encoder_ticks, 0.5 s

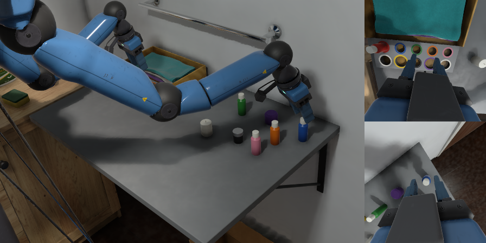R joints 29 38 66 0 -81 0, 652 -528 97, 33 -18 -93, -48 -88 0, 45. L joints -12 25 91 -1 -103 1, 610 108 110, 24 -3 -97, -18 -98 -1, 45. Torso joints 687. Base. Camera -323 -1035 846, 57 59 -57, 65 -75 -12
2373,2477,2795,2045,1122,2051,45,1913,2333,3088,2038,879,2062,45,687,0,0,2048

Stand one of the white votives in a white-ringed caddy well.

2373,2477,2795,2045,1122,2051,45,1778,2371,3026,2039,894,2065,52,687,0,0,2048
